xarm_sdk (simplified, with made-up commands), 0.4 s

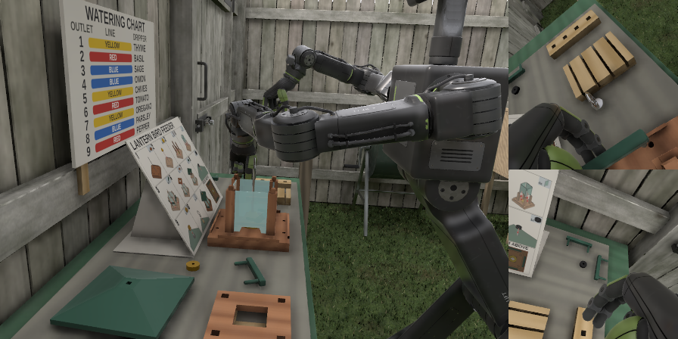R 407 -371 1093, -12 22 -97, 94 -28 -17, 26, tips 15 26 125, 24 67 125, 6 67 125, -10 40 66, -21 39 60. L 468 -93 930, -4 26 -97, -3 97 26, 10, tips 14 -34 124, 23 -59 125, 6 -59 125, -10 -43 56, -22 -41 51. Base. Camera 382 971 1271, 7 -96 -26, -100 -8 4
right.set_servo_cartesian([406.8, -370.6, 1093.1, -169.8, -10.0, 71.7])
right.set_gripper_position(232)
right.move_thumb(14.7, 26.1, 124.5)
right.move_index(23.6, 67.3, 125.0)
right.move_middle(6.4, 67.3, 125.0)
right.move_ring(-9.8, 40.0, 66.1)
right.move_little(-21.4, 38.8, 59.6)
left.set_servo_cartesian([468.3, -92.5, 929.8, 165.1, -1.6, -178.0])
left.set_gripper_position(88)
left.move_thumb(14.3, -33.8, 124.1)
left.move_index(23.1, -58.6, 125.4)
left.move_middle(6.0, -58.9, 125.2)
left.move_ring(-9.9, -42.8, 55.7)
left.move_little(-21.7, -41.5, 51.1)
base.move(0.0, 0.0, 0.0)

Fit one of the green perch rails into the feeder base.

right.set_servo_cartesian([406.7, -370.8, 1092.8, -169.8, -10.0, 71.7])
right.set_gripper_position(237)
right.move_thumb(14.9, 26.0, 124.5)
right.move_index(23.7, 67.2, 125.0)
right.move_middle(6.4, 67.2, 125.0)
right.move_ring(-9.9, 40.0, 65.5)
right.move_little(-21.5, 38.9, 59.6)
left.set_servo_cartesian([468.2, -92.3, 905.6, 165.4, -1.3, -179.0])
left.set_gripper_position(0)
left.move_thumb(15.8, -47.4, 120.1)
left.move_index(21.9, -50.8, 122.7)
left.move_middle(5.4, -51.4, 122.2)
left.move_ring(-10.1, -42.3, 56.0)
left.move_little(-21.1, -40.6, 51.9)
base.move(0.0, -0.2, 0.0)
